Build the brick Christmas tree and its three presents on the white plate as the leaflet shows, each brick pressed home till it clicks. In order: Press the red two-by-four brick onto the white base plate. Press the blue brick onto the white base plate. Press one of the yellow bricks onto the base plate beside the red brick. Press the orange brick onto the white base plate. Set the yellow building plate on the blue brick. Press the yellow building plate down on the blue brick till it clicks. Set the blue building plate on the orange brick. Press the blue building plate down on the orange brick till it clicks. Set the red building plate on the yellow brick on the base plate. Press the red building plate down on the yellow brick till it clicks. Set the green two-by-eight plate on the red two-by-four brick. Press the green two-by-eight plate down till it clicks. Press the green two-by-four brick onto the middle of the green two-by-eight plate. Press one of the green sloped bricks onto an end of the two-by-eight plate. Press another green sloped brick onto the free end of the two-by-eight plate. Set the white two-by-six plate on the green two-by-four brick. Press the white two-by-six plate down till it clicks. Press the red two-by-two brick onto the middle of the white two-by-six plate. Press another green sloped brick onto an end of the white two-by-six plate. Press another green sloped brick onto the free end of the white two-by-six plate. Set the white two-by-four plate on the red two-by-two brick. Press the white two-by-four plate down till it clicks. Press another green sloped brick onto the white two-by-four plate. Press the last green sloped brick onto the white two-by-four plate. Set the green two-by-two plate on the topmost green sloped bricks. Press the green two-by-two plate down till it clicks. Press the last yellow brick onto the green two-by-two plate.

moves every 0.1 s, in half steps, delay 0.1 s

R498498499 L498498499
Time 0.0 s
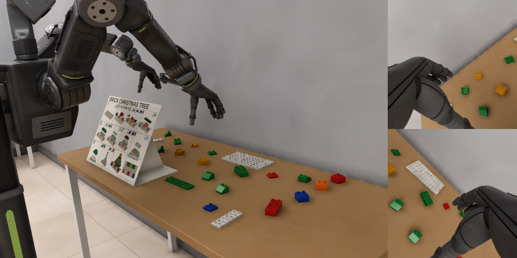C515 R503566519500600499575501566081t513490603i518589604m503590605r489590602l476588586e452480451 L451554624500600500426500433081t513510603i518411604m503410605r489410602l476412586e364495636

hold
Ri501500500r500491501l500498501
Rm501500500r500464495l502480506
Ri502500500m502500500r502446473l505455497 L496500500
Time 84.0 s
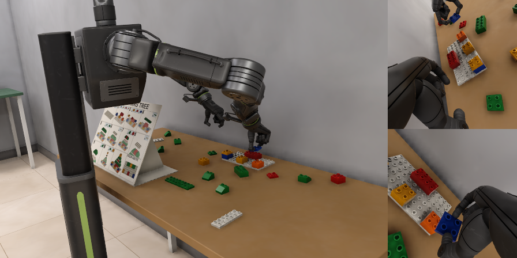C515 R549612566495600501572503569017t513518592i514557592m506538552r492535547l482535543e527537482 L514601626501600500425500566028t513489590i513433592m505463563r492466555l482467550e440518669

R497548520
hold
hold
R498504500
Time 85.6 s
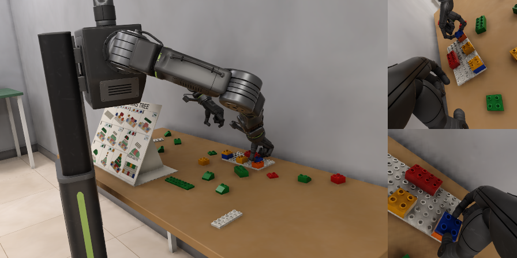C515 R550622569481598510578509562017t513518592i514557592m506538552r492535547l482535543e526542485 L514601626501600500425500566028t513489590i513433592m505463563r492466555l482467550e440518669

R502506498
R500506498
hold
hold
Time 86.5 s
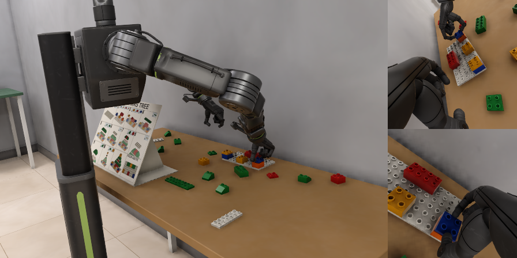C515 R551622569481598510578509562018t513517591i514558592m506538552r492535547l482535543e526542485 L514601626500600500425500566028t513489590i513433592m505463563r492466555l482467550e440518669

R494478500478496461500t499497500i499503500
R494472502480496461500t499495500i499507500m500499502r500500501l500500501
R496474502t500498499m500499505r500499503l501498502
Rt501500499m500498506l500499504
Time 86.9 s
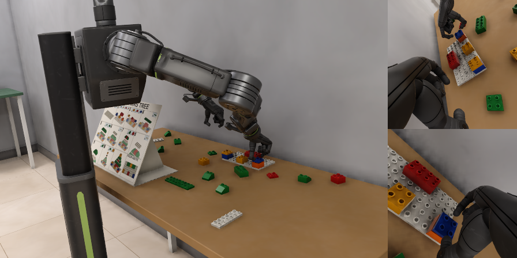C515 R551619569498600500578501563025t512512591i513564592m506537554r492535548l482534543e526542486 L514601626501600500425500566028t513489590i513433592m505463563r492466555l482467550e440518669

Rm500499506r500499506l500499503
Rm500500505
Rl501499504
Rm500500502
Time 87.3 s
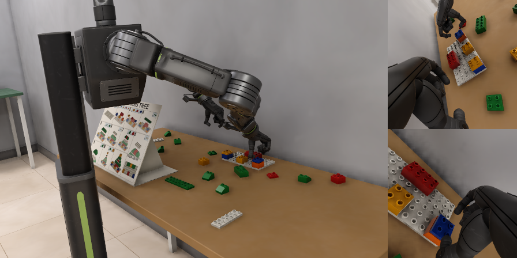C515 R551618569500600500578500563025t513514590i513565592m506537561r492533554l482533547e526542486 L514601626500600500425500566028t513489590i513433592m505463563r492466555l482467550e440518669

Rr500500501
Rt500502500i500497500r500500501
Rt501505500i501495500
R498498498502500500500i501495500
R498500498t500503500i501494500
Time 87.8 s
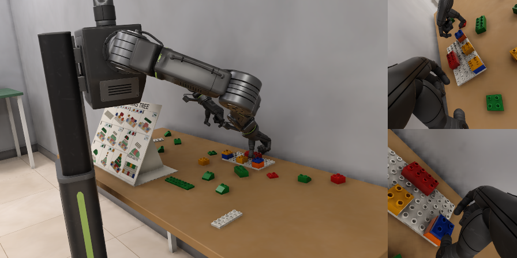C515 R551618569500600500578500563020t514516591i514562592m506536562r492533555l483532550e526542486 L514601626501600500425500566028t513489590i513433592m505463563r492466555l482467550e440518669

Ri501494500e502498502
R498502498t500501500i501494500
Rt500503500i500494500
R498502500t500504500i500494500
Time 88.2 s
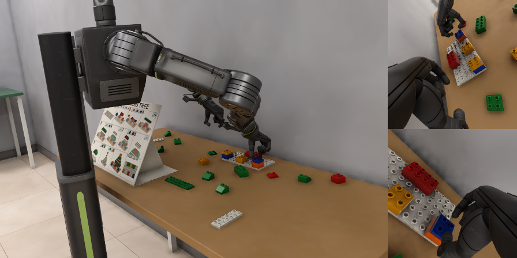C515 R551618569500600500578500563014t514519591i515555592m506536562r492533555l483532550e526542486 L514601626501600500425500566028t513489590i513433592m505463563r492466555l482467550e440518669

Rt500504500i500494500
R498502498t501504500i501494500
R498502498t501504500i501494500
R498502498t501504500i501494499
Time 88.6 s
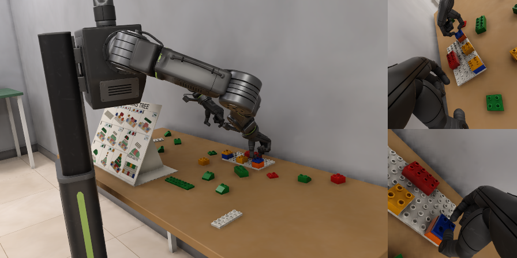C515 R551619569500600500578500563006t514524591i515548592m506536562r492533555l483532550e526542486 L514601626501600500425500566028t513489590i513433592m505463563r492466555l482467550e440518669

R498502498t500504500
R498506500t500504500i500497499
R498510500t500504500
R498514500t500505500
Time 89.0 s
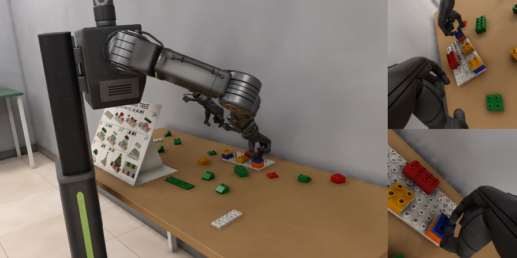C515 R551619569500600500578500563000t515528591i516543591m506536562r492533555l483532550e526543486 L514601626501600500425500566028t513489590i513433592m505463563r492466555l482467550e440518669

R498516498t500505500
R498518498t500505500
R498522498t500504500
Rt500504500
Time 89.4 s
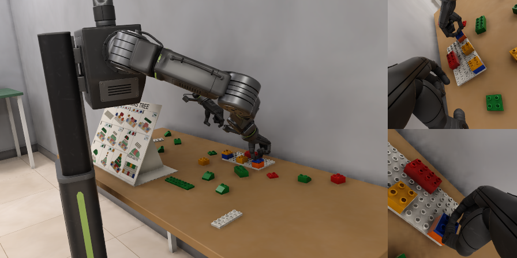C515 R550621569500600501578499563000t515533590i516542591m506536562r492533555l483532550e526544487 L514601626501600500425500566028t513489590i513433592m505463563r492466555l482467550e440518669

R500516498t500501499
R500508498t501505497i501495498m500500499r500500499l500501499
R500500498t502509494i502491495m500500497r500500497l500500498
R498490496t502511494i502490495
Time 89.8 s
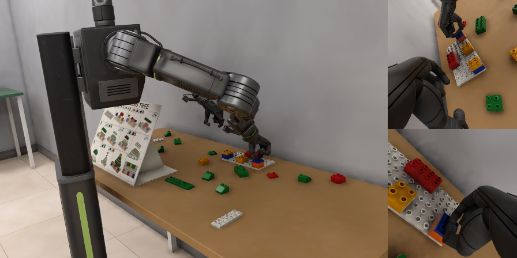C515 R551621569500600501578499563000t515533589i517542590m506536561r492534554l482533549e525544487 L514601626501600500425500566028t513489590i513433592m505463563r492466555l482467550e440519669

R496480496m500500497l500500498
R496472496t501511494i502491494m500500497r500500498l501500498e508480496
R496466498t501512493i502490493r500500498
R498474498m500500497r500500498l501500498
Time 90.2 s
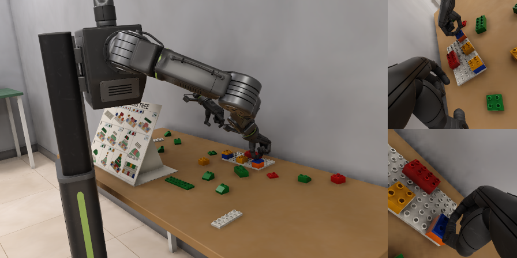C515 R551619569500600500578500563000t515533590i516541591m506536557r492533551l483533547e526542486 L514601626500600500425500566028t513489590i513433592m505463563r492466555l482467550e440518669

Rr499500498l500500498
Rt502512493m500500497r499500498
Rt501511495i501492495r500500498l500500498
Rt501505498i501497498m500500498r500501498
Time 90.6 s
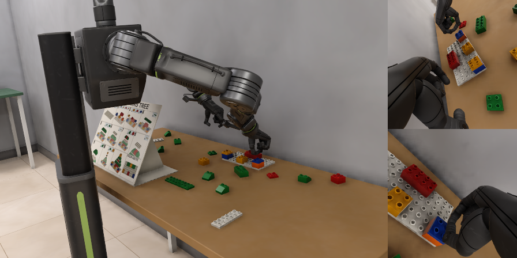C515 R551616569500600500578500563000t515533590i517541591m506536554r492533549l482533545e527541486 L514601626500600500425500566028t513489590i513433592m505463563r492466555l482467550e440518669

Rt500502499i500499499m500501499l500501499
R500496496t500501499i500500499r500501500l500501500
R507486480500508500500t499495501i499505501m500501502r500500501l500500501
R516474459500520500500t498486502i498517502m500500505r500501504l500500503
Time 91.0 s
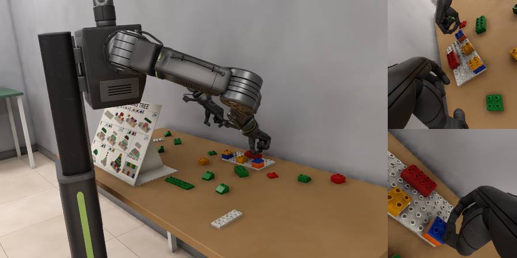C515 R551616569500600500578500563000t515533590i517543591m506537553r492534548l482534544e527540485 L514601626501600500425500566028t513489590i513433592m505463563r492466555l482467550e440518669

R526472435500536500500t498479501i498522501m499500507r500499504l500499503
R529478419500552500500t498482500i497521499r500500506l500500505
R529496413500560500500t500489500i498512499m500500505e488502461
R527512417500562500500t500496499
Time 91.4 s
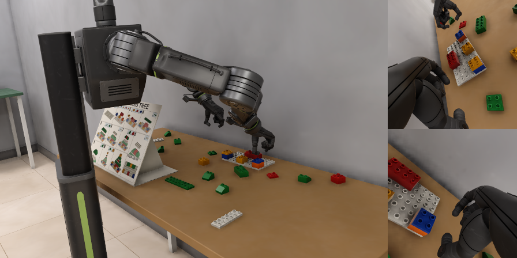C515 R555612559500600500588500547026t512513592i514565592m505537560r492534553l482533548e525540478 L514601626501600500425500566028t513489590i513433592m505463563r492466555l482467550e440518669

R520528431500552500500i499501500
R515536447500538500500t500500499
R508530464500524500500i500499500
hold
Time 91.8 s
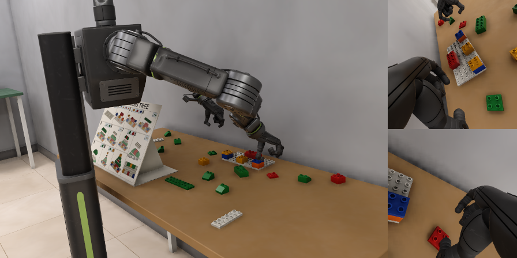C515 R558616549500600501598500522029t513511591i513568592m506537562r492534555l482533550e523542475 L514601626500600500425500566028t513489590i513433592m505463563r492466555l482467550e440518669

hold
hold
hold
hold
R498520498500502500500
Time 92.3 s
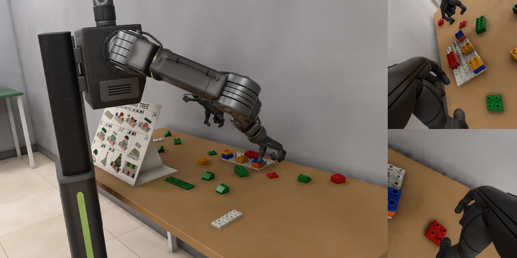C515 R558618547500600500598500518028t513511591i513567592m506537562r492534555l482533550e523543475 L514601626501600500425500566028t513489590i513433592m505463563r492466555l482467550e440518669

R498538498
R498550498498504500500
R500550498
R500542498
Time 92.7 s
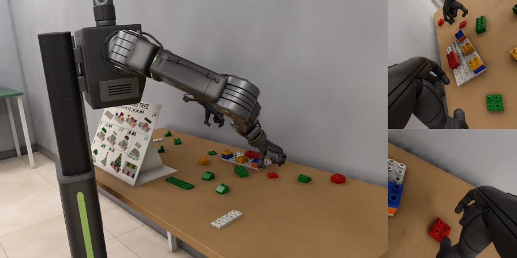C515 R558623547500600500599500517028t513511591i513567592m506537562r492534555l482533550e522546477 L514601626501600500425500566028t513489590i513433592m505463563r492466555l482467550e440518669

R498534498
R498524498
R498518498
R498512500e502502508
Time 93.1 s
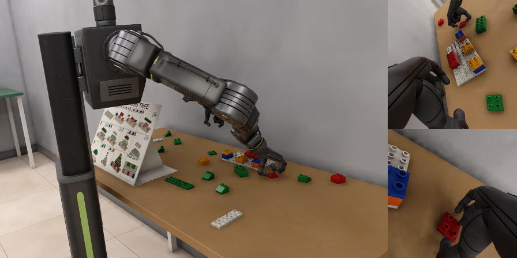C515 R558629547500600499599500516028t513511591i513567592m506537562r492534555l482533550e521549478 L514601626501600500425500566028t513489590i513433592m505463563r492466555l482467550e440518669

hold
hold
hold
hold
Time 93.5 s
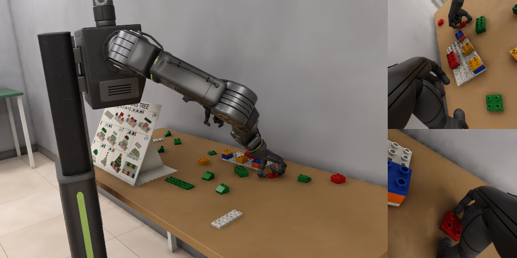C515 R558630547500600499599500516028t512511591i513567591m506537562r492534555l482533550e522548479 L514601626501600500425500566028t513489590i513433592m505463563r492466555l482467550e440518669

R498504498t501503500i500497500
R498506498t501505500i500495500
hold
Rt501504500i501495500
R500506498t501503500i501495500
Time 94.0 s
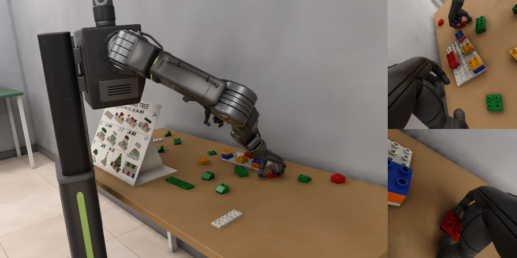C515 R558630547500600499599500516022t513515590i514563591m506537562r492534555l482533550e522548479 L514601626501600500425500566028t513489590i513433592m505463563r492466555l482467550e440518669

hold
Rt500497501i500496501
Ri500496501
Ri500496501
Rt500502500i500499500
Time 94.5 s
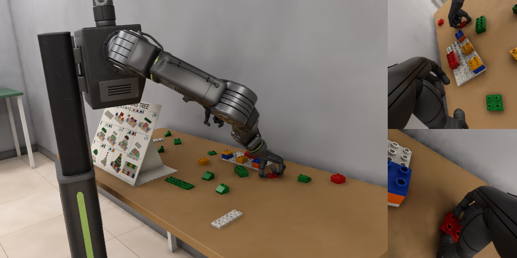C515 R559630547500600500599500516020t513515590i514558591m506537562r492534555l482533550e522548479 L514601626501600500425500566028t513489590i513433592m505463563r492466555l482467550e440518669

Rt501507499i501496498m500500498r500500498l500500499
Rt501512497i501492496m500500497l500500498
Ri501490496r500500497l501500498
R498502498t501512497i502488496m500500497l501501498
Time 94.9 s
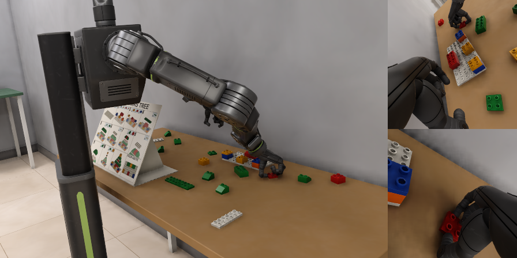C515 R558630547500600499599500516017t513518590i514558590m506537560r492534553l482533548e521548479 L514601626501600500425500566028t513489590i513433592m505463563r492466555l482467550e440518669

R498496498r500500498l501501498
R498486498m500500497r500500498l500500498
R500478498i502487495r500500498l500500498
R500468498
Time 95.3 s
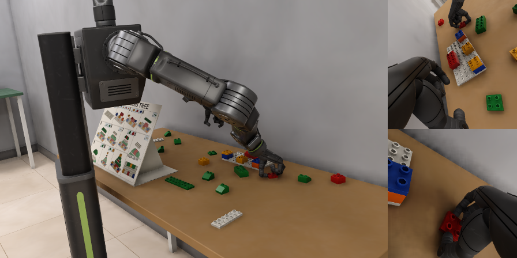C515 R558629547500600499599500516017t514518591i514558591m506537557r492534551l482534546e522548479 L515601626500600500425500566028t513489590i513433592m505463563r492466555l482467550e440518669

R498458498m500500498r499500498l500500498
R498454498
R498462500
Rm500500498r500501499l500501499
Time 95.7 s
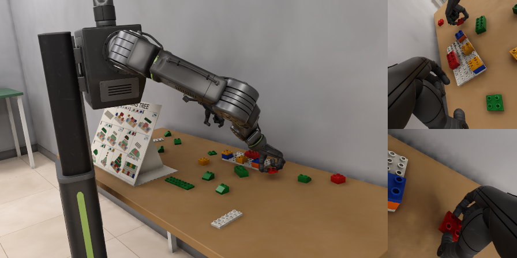C515 R558623547500600499599500516016t514518591i514558591m506537555r491534549l482534544e522545476 L514601626501600500425500566028t513489590i513433592m505463563r492466555l482467550e440518669

hold
hold
hold
Rm500501499r500501499
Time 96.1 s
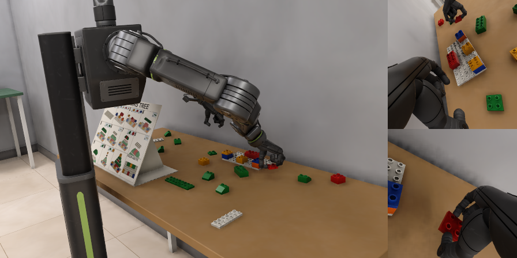C515 R558621547500600499599500516017t514518591i514558591m506537553r492535548l482535543e523545476 L514601626500600500425500566028t513489590i513433592m505463563r492466555l482467550e440518669

R494496500
R479480511502498500500
R461464526502496500500e508488506
R441458549502490502500e511492521
R428464570502484502500e512498539
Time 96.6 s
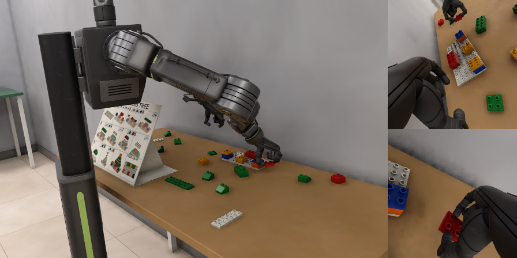C515 R554617550500600500598500518017t514518591i514558591m506538552r492536547l482535543e523544477 L514601626500600500425500566028t513489590i513433592m505463563r492466555l482467550e440518669

R427474588502474502500e511506553
R430484598502466502500e511508563
R438492605502454502500e510508569
R444498607502446502500e510504571
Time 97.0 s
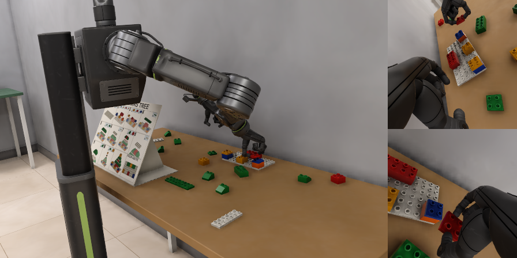C515 R543614565499600501594501534017t514518591i514558591m506538552r492536547l482535543e525545485 L514601626500600500425500566028t513489590i513433592m505463563r492466555l482467550e440518669

R452506602502446500500e508502571
R461512592502450500500
R472522575502462500500
R479530557502472500500
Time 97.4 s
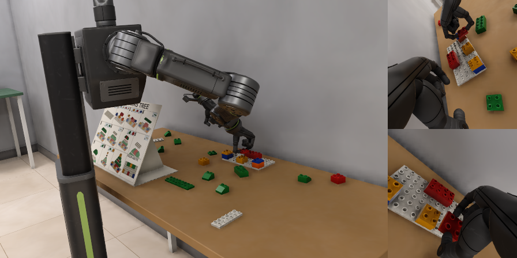C515 R537616580498600501582501558017t514518591i514558591m506538552r492536547l482535543e526545496 L514601626501600500425500566028t513489590i513433592m505463563r492466555l482467550e440518669

R488526535
R493516518
hold
hold
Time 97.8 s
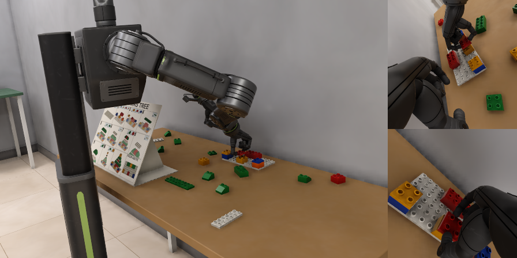C515 R536620585498600501578501563017t514518591i514558591m506538552r492536547l482535543e525547499 L514601626501600500425500566028t513489590i513433592m505463563r492466555l482467550e440518669

hold
R504506498500498508500
R508512498499498514500
R510512499501498514500
R510510499
